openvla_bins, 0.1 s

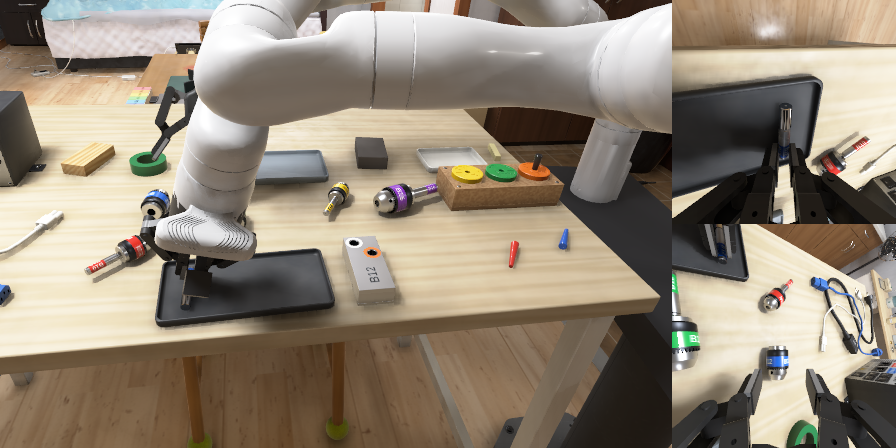R -234 -98 710, -58 81 5, -77 -54 -34, 48. L -177 50 588, -36 57 74, -93 -17 -32, 11. Camera 413, 5 -83 -56

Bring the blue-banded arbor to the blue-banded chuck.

128 128 128 128 128 128 145 128 128 128 128 128 128 1
